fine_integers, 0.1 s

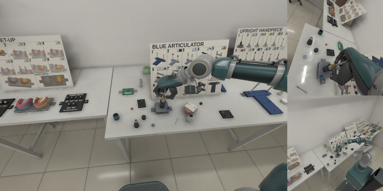R 474 -141 100, 1 0 -100, 46 89 0, 6, tips 17 30 107, 18 59 108, 7 43 69, -10 41 62, -21 40 56. Base. Head -6 49. Camera 130 -12 521, 65 -6 -75, -10 -100 0
47443,-14070,10006,7464,30440,31,594,1715,3043,10689,1847,5947,10791,676,4327,6942,-957,4064,6221,-2105,3951,5637,0,0,0,-984,8512

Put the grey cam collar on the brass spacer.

47451,-14082,10017,7467,30437,32,1152,1714,2814,10687,1750,6485,10784,676,4326,7298,-957,4065,6369,-2105,3951,5837,-1,-16,0,-976,8513
